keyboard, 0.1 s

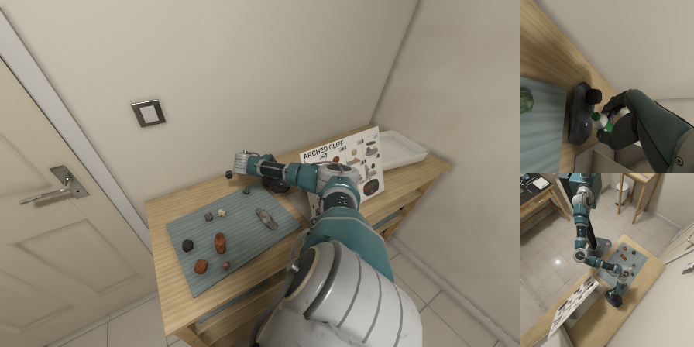R 53 583 654, 61 79 5, 5 -11 99, 24, tips 15 25 124, 25 65 126, 6 65 125, -10 43 56, -22 42 51. Base. Head -57 41. Camera 672, 0 66 75, 100 0 0

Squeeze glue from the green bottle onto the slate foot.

> a18 r1 s4 i1 e1 j6 x14
